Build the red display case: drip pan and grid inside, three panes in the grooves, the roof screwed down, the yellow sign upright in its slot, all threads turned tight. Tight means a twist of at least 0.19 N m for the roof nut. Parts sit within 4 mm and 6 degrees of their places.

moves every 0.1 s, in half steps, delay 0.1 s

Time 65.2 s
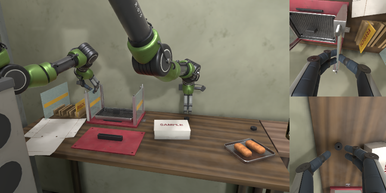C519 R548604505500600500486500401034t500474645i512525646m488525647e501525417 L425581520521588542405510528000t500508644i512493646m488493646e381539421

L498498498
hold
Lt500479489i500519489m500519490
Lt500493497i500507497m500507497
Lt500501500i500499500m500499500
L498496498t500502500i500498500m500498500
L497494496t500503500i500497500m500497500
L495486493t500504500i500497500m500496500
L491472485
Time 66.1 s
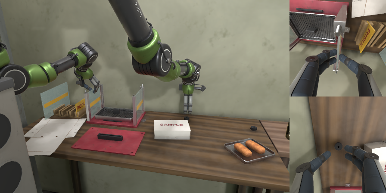C519 R548604505500600500486500401034t500474645i512525646m488525647e501525417 L425580520521588542405510528005t500512644i512490646m488490646e381539421

L486452476t500502500i500496500m500496500
L477434472t500502500i500496500m500497500
L448438483500500502500t500502501m500497500
L417456502499498504500t500502501
R498498498 L392474521t500502501
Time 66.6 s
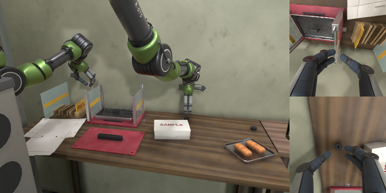C519 R548604505500600500486500401034t500474645i512525646m488525647e501525417 L417569517520589542404509528013t500515645i512486646m488485646e378541418

L382486531499498504500i500499500
L378490532499498506500
L377490530499496506500
L377490528499496508500
L376490524499496508500
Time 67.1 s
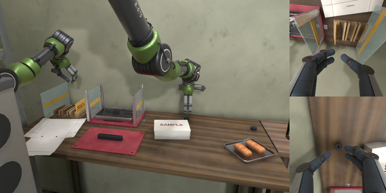C519 R548604505500600500486500401034t500474645i512525646m488525647e501525417 L394567523517590541404506527014t500516645i512485646m488485646e372542418

L376490522501496508500
L381494519501496508500
L404512521
L435532524499498506500
L468540524
